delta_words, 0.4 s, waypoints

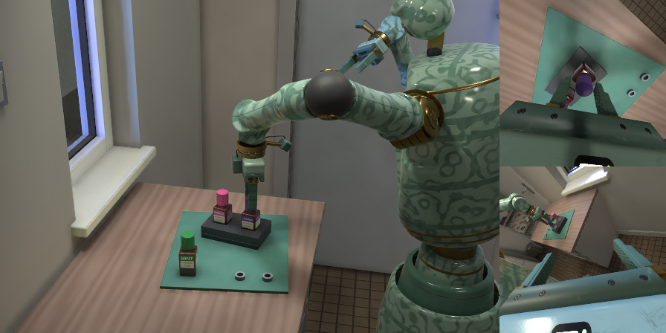R 315 565 1904, -69 51 -52, -36 39 85, 110. L 14 733 1374, 0 100 1, 12 1 -99, 44. Base. Camera 849, 1 43 91, 100 -1 0

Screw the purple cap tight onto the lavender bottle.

R right 0 L right 11 up 37 near 1 tipleft 9 open 9 B500500500
